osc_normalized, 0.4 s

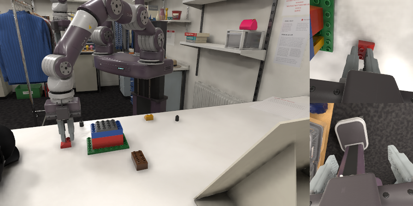R 306 -171 270, 0 0 -100, 0 -100 0, 94. L 557 269 32, 0 0 -100, 86 -51 0, 14. Base. Camera 827 844 364, -73 -59 -34, -64 77 3

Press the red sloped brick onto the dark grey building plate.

[0.000, 0.000, 0.000, 0.000, 0.000, 0.000, -1.00, -0.003, -0.001, -0.002, -0.001, 0.004, 0.000, 1.00, 0.000, 0.000, 0.000]
